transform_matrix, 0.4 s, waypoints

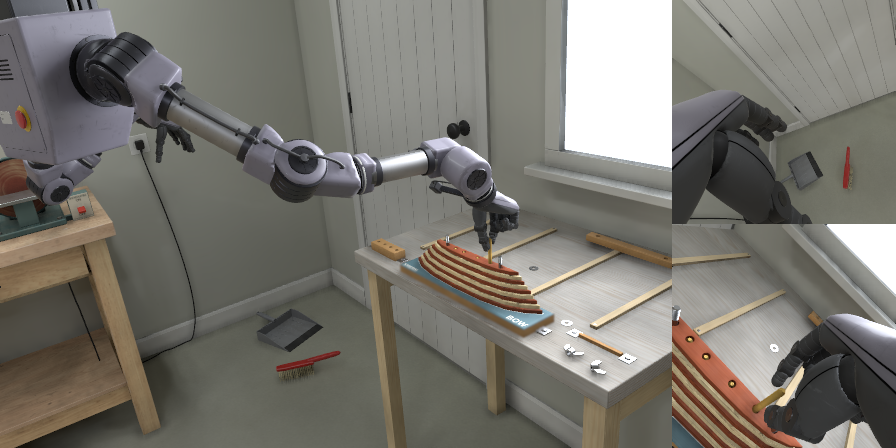R 535 -654 143, 2 1 -100, 100 -8 2, 9, tips 15 30 124, 22 63 126, 5 44 72, -11 40 64, -27 37 58. L 459 354 294, 1 0 -100, -100 1 -1, 96, tips 15 12 123, 26 -105 124, 5 -106 125, -16 -106 122, -39 -100 104. Base. Camera -502 -1165 661, 69 63 -36, 64 -76 -13
right matrix: 0.083 0.996 0.016 0.535 0.996 -0.083 0.009 -0.654 0.010 0.015 -1.000 0.143; gripper: 0.009; thumb: 0.015 0.030 0.124; index: 0.022 0.063 0.126; middle: 0.005 0.044 0.072; ring: -0.011 0.040 0.064; little: -0.027 0.037 0.058
left matrix: -0.014 -1.000 0.008 0.459 -1.000 0.014 0.003 0.354 -0.003 -0.008 -1.000 0.294; gripper: 0.096; thumb: 0.015 0.012 0.123; index: 0.026 -0.105 0.124; middle: 0.005 -0.106 0.125; ring: -0.016 -0.106 0.122; little: -0.039 -0.100 0.104
base: 0.000 0.000 0.000

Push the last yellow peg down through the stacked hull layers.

right matrix: 0.083 0.996 0.016 0.531 0.996 -0.083 0.009 -0.654 0.010 0.016 -1.000 0.162; middle: 0.005 0.043 0.073; ring: -0.012 0.040 0.066; little: -0.027 0.037 0.059
left matrix: -0.014 -1.000 0.008 0.460 -1.000 0.014 0.003 0.354 -0.003 -0.008 -1.000 0.294; little: -0.040 -0.100 0.104
